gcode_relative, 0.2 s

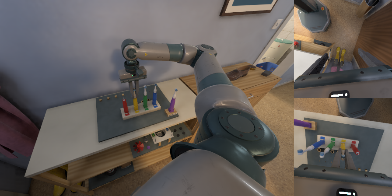R 499 -333 157, 1 0 -100, 41 91 0, 15. L 470 480 256, 0 0 -100, 0 100 0, 128. Base. Head -44 44. Camera 112 -56 593, 51 -50 -70, -70 -72 0

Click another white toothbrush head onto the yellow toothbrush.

T1 G91 G1 X0.2 Y0.0 Z4.9 A0.0 B0.0 C0.0 S0.0
T2 G91 G1 X0.4 Y-0.1 Z-0.1
